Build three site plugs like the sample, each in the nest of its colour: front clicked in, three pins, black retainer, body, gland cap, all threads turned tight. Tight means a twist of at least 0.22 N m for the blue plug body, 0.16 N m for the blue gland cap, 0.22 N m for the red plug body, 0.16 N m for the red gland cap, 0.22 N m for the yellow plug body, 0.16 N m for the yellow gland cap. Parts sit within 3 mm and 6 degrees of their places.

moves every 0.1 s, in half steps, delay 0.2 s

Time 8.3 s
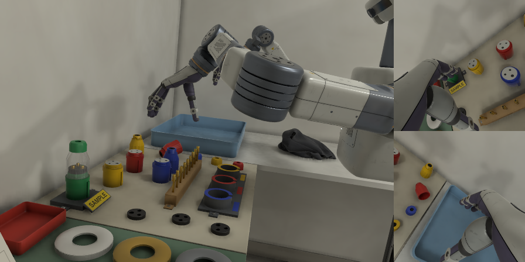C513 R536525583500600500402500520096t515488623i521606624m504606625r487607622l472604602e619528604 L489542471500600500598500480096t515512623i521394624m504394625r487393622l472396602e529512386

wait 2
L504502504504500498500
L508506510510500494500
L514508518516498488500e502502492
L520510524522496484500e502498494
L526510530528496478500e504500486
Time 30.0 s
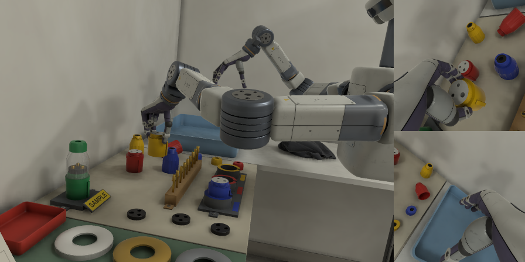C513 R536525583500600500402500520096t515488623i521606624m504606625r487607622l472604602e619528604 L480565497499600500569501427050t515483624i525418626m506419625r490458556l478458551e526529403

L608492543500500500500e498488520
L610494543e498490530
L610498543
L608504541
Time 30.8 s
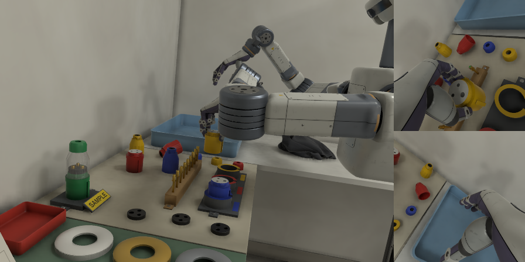C513 R536525583500600500402500520096t515488623i521606624m504606625r487607622l472604602e619529604 L524564514498600500569501427050t515483624i525418626m506419625r490458556l478458551e526528413

L544556516
L518548506
L504528500
L500510500
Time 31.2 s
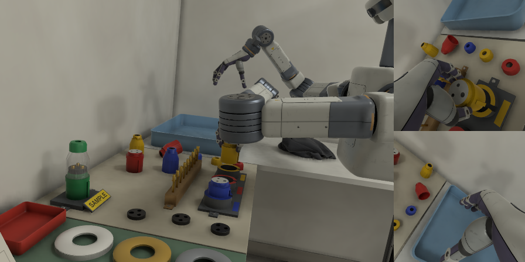C513 R536525583500600500402500520096t515488623i521606624m504606625r487607622l472604602e619528604 L537574519498600500570501428050t515483624i525418626m506419625r490458556l478458551e527532422

hold
hold
L500502500500502498500
L498506500
L498512500
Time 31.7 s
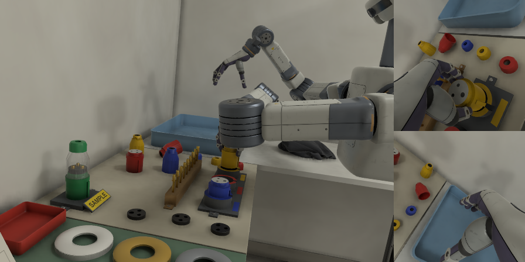C513 R536525583500600500402500520096t515488623i521606624m504606625r487607622l472604602e619528604 L537577519498600500569501428050t515483624i525418626m506419625r490458556l478458551e527534422

L500516500
L500518500
L500518500
L500512500
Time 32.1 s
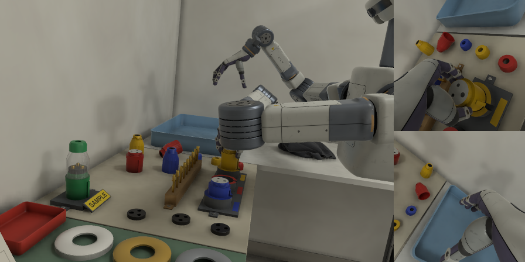C513 R536525583500600500402500520096t515488623i521606624m504606625r487607622l472604602e619528604 L537579519499600500569500427050t515483624i525418626m506419625r490458556l478458551e527536422

hold
hold
L500514500
L500530500
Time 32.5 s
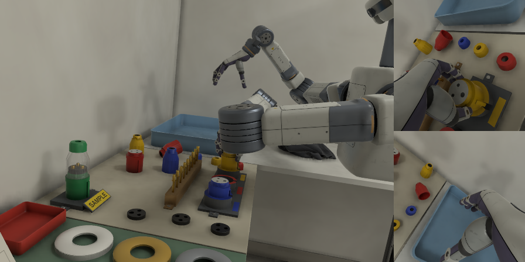C513 R536525583500600500402500520096t515488623i521606624m504606625r487607622l472604602e619528604 L537581519499600500569500427050t515483624i525418626m506419625r490458556l478458551e528537422

L500534500
L500530500
L500532500t507448477i496531492r500499500
L500538500t506448477i497529493
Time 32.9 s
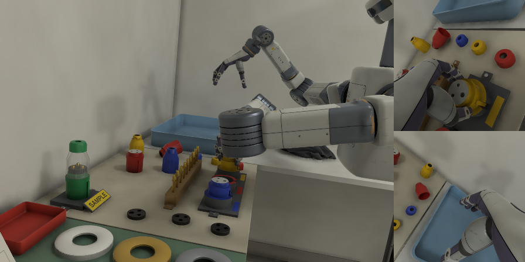C513 R536525583500600500402500520096t515488623i521606624m504606625r487607622l472604602e619528604 L537585519499600500569500427050t515484624i525418626m506419625r490458556l478458551e528540421

L498538498e502510498
hold
L500534498
hold
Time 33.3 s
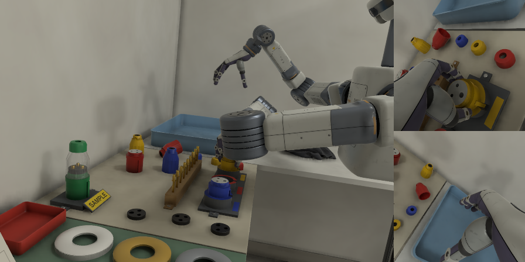C513 R537525582499600500402499520096t515488623i521606624m504606625r487607622l472604602e619528604 L537586519498600501569502427050t514485624i524420625m506420624r490457556l478458551e528541421

hold
L500522498
L500512498
L500502498
L500494498
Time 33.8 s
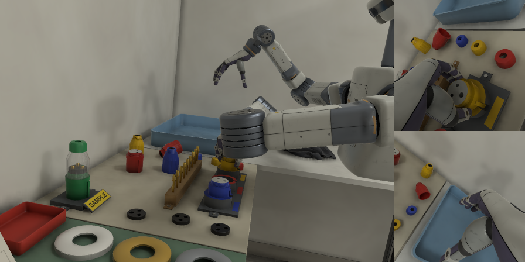C513 R537525582499600500402499520096t515488623i521606624m504606625r487607622l472604602e619528604 L537586519498600501569502428049t514485624i525420625m506420624r490457556l478458551e528540421

hold
hold
hold
Lt502470493i498514498m499513497
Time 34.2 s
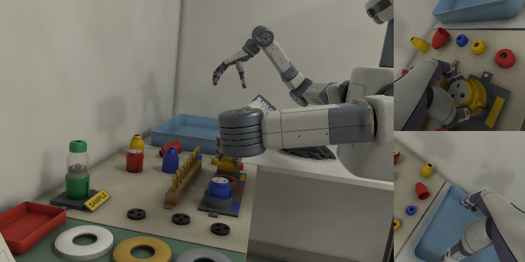C513 R536525583500600500402500520096t515488623i521606624m504606625r487607622l472604602e619528604 L537586519499600500569501427050t514485624i525420625m507420624r490457556l478458551e528540421

Lt500501500i500501500m500501500
Lt500502500i500498500m500498500
L500496498t500504500i500496500m500496500
Lt500512499i500490500m500490500r500501502l500501501
Lt500514499i499485500m500485500r500503503l501503503
Lt501509500i499491500m500491501r500502506l500501504
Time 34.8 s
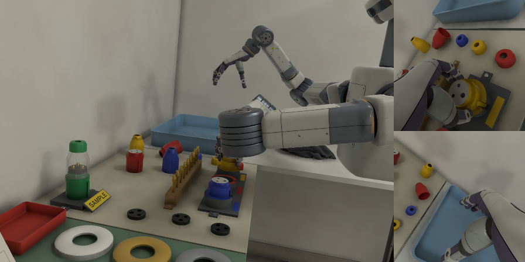C513 R536525583500600500402500520096t515488623i521606624m504606625r487607622l472604602e619528604 L537585519499600500569501427055t514488624i525417625m507418625r490457556l478458551e528539421

Lt501502500i499500500m500500501r500501504l501501503
Lt500498500i499506500l501501505
Lt500497500r500500502l501501504
Lr500500502l500500504
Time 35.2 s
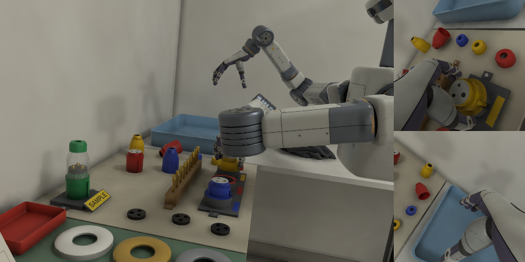C513 R536525583500600500402500520096t515488623i521606624m504606625r487607622l472604602e619528604 L537585519499600500569500427079t515500624i524405625m506406625r490460561l478460554e528539421

Lr500500502l500500502
L500498502r500500502
Lr500500502
L500486500r500500502
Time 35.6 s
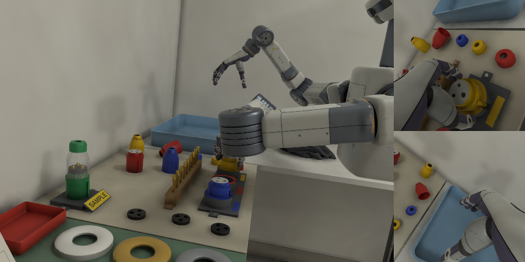C513 R536525583500600500402500520096t515488623i521606624m504606625r487607622l472604602e619528604 L537585519499600500569500427072t515497624i524410625m506409626r490459564l478461559e528539421

L500466498
L488450500t500503500i500497500m500497499
L464448500500498500500
L432456499500494500500m500498500e494468492
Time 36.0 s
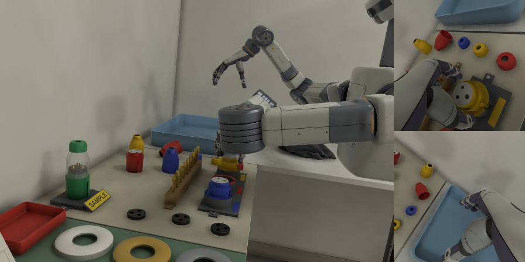C513 R536525583500600500402500520096t515488623i521606624m504606625r487607622l472604602e619528604 L537580519499600500569500427072t515497624i524410625m506409626r490460566l478461559e528538421

L404468499500490500500e494472486
L388480499500490500500e496482488
L384488497500490500500e498490494
L382494497500488500500e500494500
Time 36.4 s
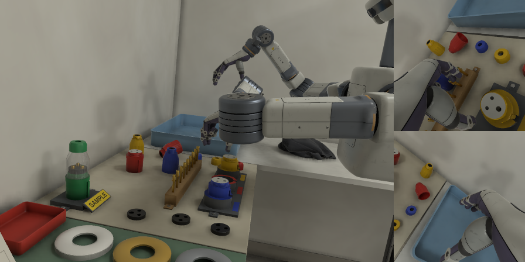C513 R536525583500600500402500520096t515488623i521606624m504606625r487607622l472604602e619528604 L522572519499600500572500431077t515500624i524407625m506407625r490460566l479461559e527532420

L382496499500488500500e500492512
L382500499500488500500e502494516
L380502499500488502500e504496524
L382502499502490502500e506498532
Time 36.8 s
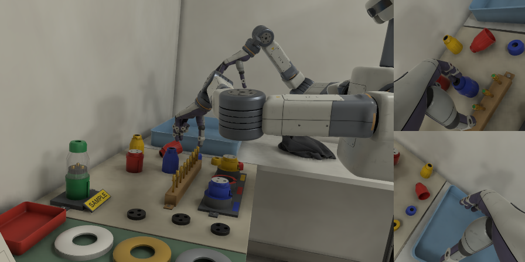C513 R536525583499600500402499520096t515488623i521606624m504606625r487607622l472604602e619528604 L498571519500600499577499436077t515500624i524407625m506407626r490460566l479461559e526530420

L384504499502490502500e508496544
L388508501500490500500
L390514501500490500500e519486574
L408520501500490502500e523486576
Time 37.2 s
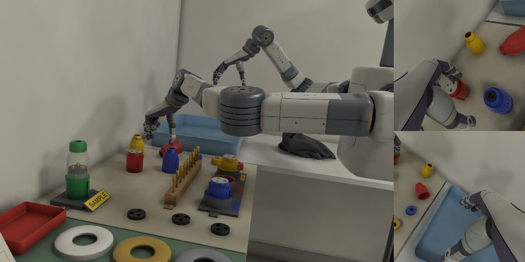C513 R536525583500600500402500520096t515488623i521606624m504606625r487607622l472604602e619528604 L474572518500600500582499442077t515500624i524407625m506407626r490460566l479461559e527529427

L436522501
L464520502500496502500
hold
L496504500
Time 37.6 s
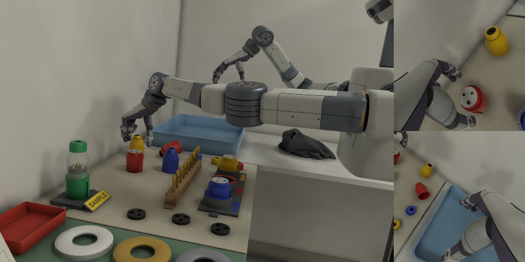C513 R536525583500600500402500520096t515488623i521606624m504606625r487607622l472604602e619528604 L458575518501600499585499447077t515500624i524407625m506407626r490460566l479461559e532527442

L500502500500500502500
hold
L500500502
hold
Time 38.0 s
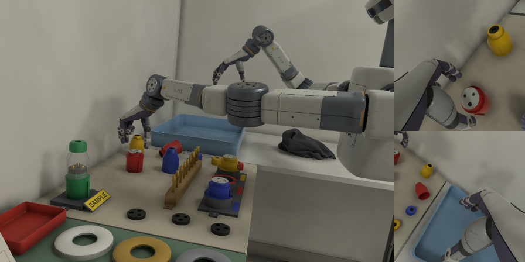C513 R536525583500600500402500520096t515488623i521606624m504606625r487607622l472604602e619528604 L456576518500600500585500447077t515500624i524407625m506407626r490460566l479461559e533527445

hold
L500514500t500494500i500505500m500505500
L500530500
L500542498i500505500m500505500
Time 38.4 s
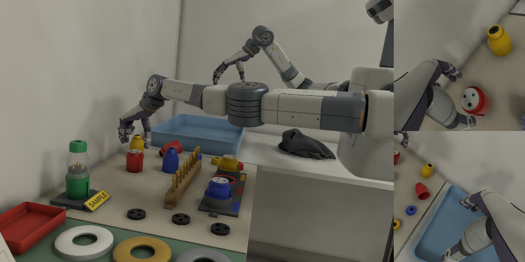C513 R536525583500600500402500520096t515488623i521606624m504606625r487607622l472604602e619528604 L456576518500600500585500447077t515499624i524407625m506407626r490460566l479461559e533527445

L500542500t500494500
L500534498t500499500
L500524500m500501500
L498512500
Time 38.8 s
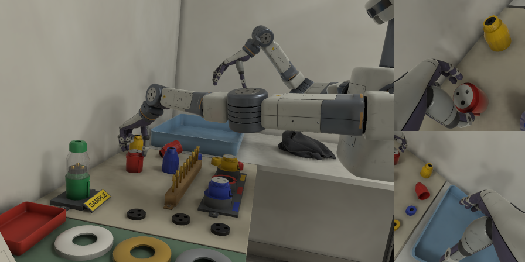C513 R536525583500600500402500520096t515488623i521606624m504606625r487607622l472604602e619528604 L456584518500600500585500447064t515492624i524413625m506412626r490460566l479461559e534531446

L500508502t500494500i500505500m500505500
hold
L500504500i500505500m500505500
Lt500495500i500505500m500505500
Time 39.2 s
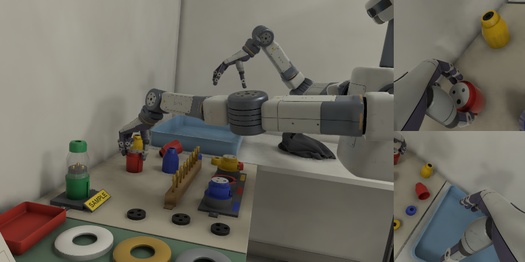C513 R536525583500600500402500520096t515488623i521606624m504606625r487607622l472604602e619528604 L456587518500600500585500447060t515491624i524415625m506415626r490460566l479461559e535533447

Lt500501500i500505500m500505500
Lt501481498i499509499m500509498r500500499
Lt503460490i498518497m499517495r500500497l501499498
Lt506445478i498525494m499524491
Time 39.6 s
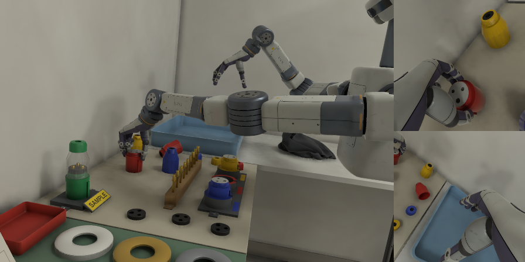C513 R536525583500600500402500520096t515488623i521606624m504606625r487607622l472604602e619528604 L456587518500600500585500447055t515489624i524419625m506419626r490460566l479461559e535533447

Lt506447479i498526494r500500497l501499497
Lt506446477i498529493m500527490r500500497
Li497530493l500500498
Lr500500497l500500498
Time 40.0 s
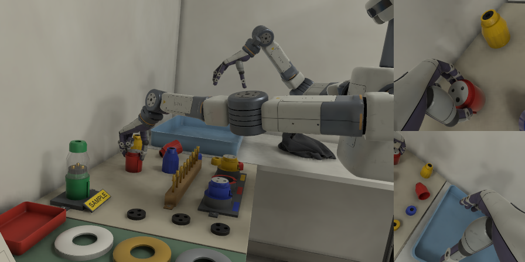C513 R536525583500600500402500520096t515488623i521606624m504606625r487607622l472604602e619528604 L456587518500600500585500447050t515485624i524419625m506420625r490459563l479460557e535533447

L502488500
L502466498r500499497l500499498
L510438496502496500500
L524416490502492500500m499527491r500499498l500499498e473456440
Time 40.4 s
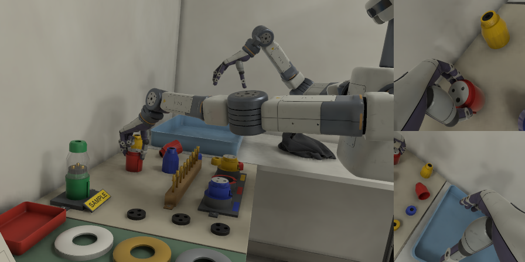C513 R536525583500600500402500520096t515488623i521606624m504606625r487607622l472604602e619528604 L456586518500600499585500447050t515485624i524420625m506420625r490460559l479460554e534533446

L548412482500488500500e469456426
L570424473500482500500r500499498l500499498e471456416
L588442467500478500500
L596460463500476500500
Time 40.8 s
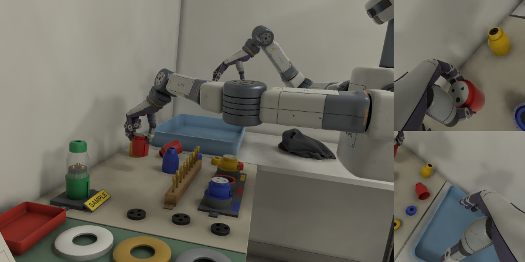C513 R536525583500600500402500520096t515488623i521606624m504606625r487607622l472604602e619529604 L461572516500600500588500452050t515485624i524419625m505420625r490459557l478459552e529525436

L604476463500474498500
L606488463500472498500
L604494463498472498500e496488468
Re500498500 L606498463498472498500e498486476
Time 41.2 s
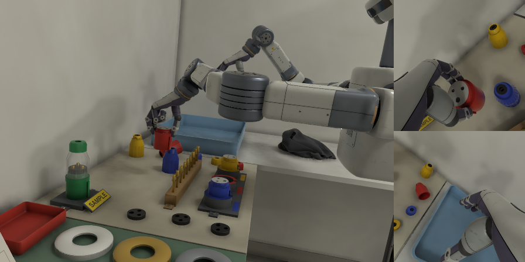C513 R536525583500600500402500520096t515488623i521606624m504606625r487607622l472604602e619528604 L480563509499600501594501467050t515485624i524419625m505420625r490458556l478458551e526520420

L606502461498472498500e500488484
Re496510500 L606508461498472498500
L602508463500472498500
L604516465500474498500e500496506
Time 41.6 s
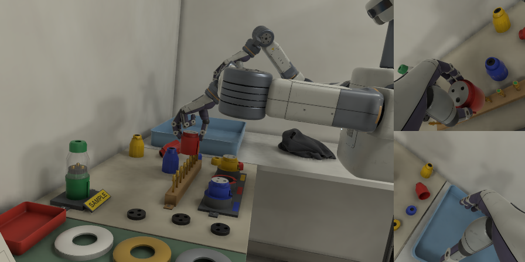C513 R536525583500600500402500520096t515488623i521606624m504606625r487607622l472604602e619529604 L502563501499600500599501486050t515485624i524419625m505420625r490458556l478458551e526518414

L600532467498476498500e502480516
L586546471498478498500e504456520
L560552479498484498500e504466520
L534550488e502492516
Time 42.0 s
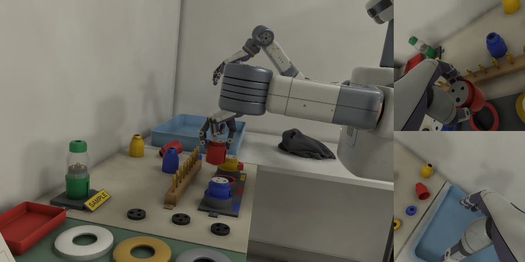C513 R536525583500600500402500520096t515488623i521606624m504606625r487607622l472604602e619528604 L524567493499600500600501506050t515485624i524419625m505420625r490458556l478458551e526516414

L512534496500496498500e500506508
L502518500500498498500
hold
hold
